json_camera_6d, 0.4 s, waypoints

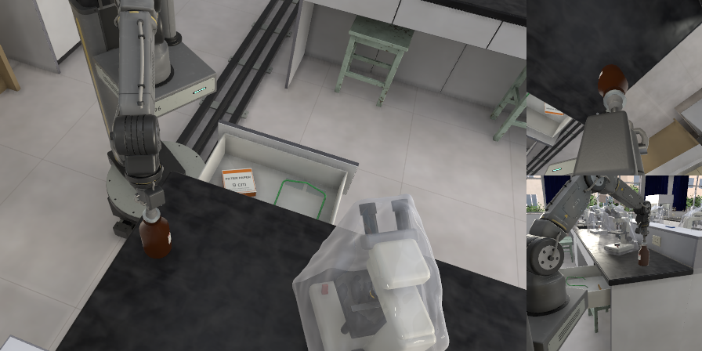R -232 85 865, -3 80 61, -75 38 -54, 0. Camera 1094, 9 -62 -78
{"arm": {"position": [-0.232, 0.085, 0.865], "rotation": [0.655, 0.474, -0.588, -0.755, 0.377, -0.537], "gripper": 0.000}}

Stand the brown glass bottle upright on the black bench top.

{"arm": {"position": [-0.222, 0.134, 0.832], "rotation": [0.632, 0.485, -0.605, -0.774, 0.355, -0.524], "gripper": 0.000}}
